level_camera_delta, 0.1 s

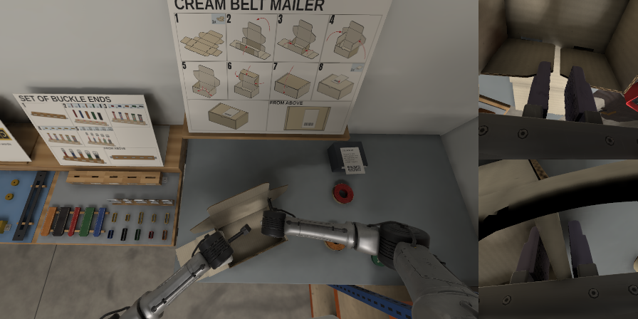R 145 853 73, 23 97 10, 89 -25 38, 24. L -60 803 -16, 1 100 1, 40 0 -92, 19. Base. Head -8 69. Camera 887, 0 93 36, 100 0 0

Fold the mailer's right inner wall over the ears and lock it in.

R502512500500500499499 L499505500500500501501 B500500500
